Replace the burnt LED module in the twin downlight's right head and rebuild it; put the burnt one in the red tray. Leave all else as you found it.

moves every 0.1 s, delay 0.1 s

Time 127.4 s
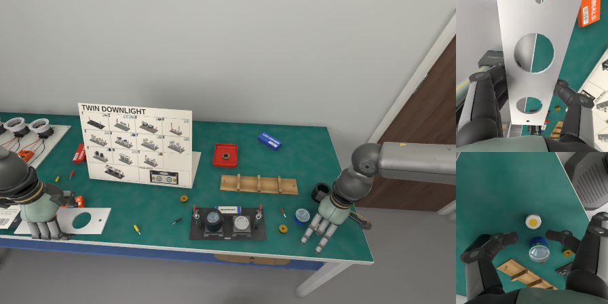C548 R579671324500600500436499423041t500469628i523598633m500529631r477602629e628555288 L392640313500600500500500600047t500537644i523472646m500472646r477471646e358547252 E500548

hold
hold
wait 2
R500504498
R500510497
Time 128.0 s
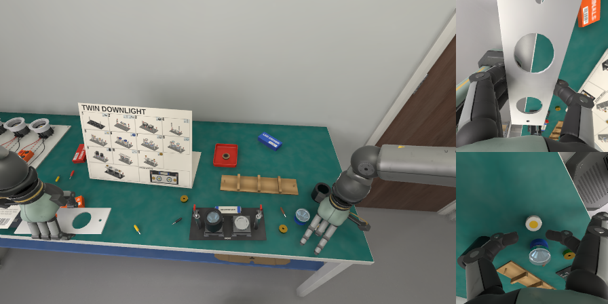C548 R579672324500600500436500423041t500469628i523598633m500529631r477602629e628556289 L392640313500600500500500600047t500537644i523472646m500472646r477471646e358547253 E500548

R500513496
R500513498
R500511499
R500509499
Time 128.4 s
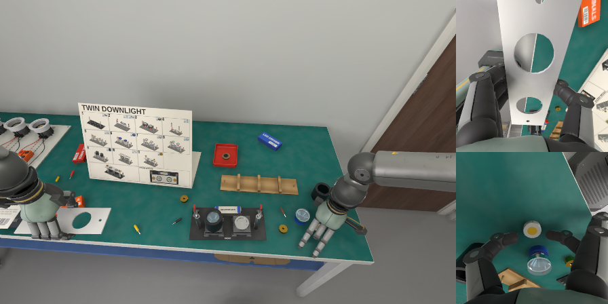C548 R579678324500600500436499423041t500469628i523598633m500529631r477602629e627559289 L392640313500600500500500600047t500537644i523472646m500472646r477471646e358547253 E500548

hold
hold
hold
Rt500505501m500496500
Rt500507501m500495500
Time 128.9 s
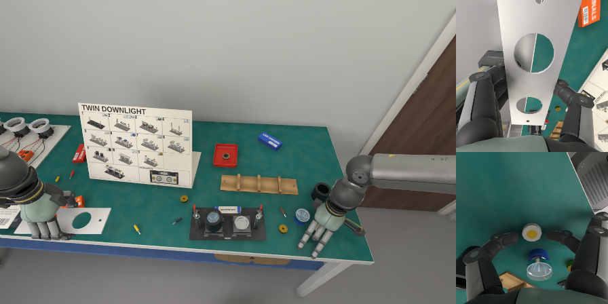C548 R579680324500600500436500423041t500470628i523598633m500529631r477602629e626560290 L392640313500600500500500600047t500537644i523472646m500472646r477471646e358547253 E500548

R501500499t500506500m500495500
Rm500495500
Rt500502500m500495500
Rt500502500m500495500
